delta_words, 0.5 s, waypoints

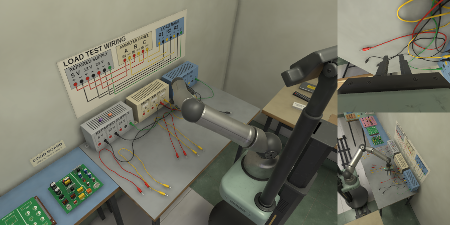R 138 958 1129, 41 87 28, -56 0 83, 26. Base. Camera 1868, -1 67 74, 100 1 0

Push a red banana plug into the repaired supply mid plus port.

R right 75 down 20 near 30 cw 52 B500500500
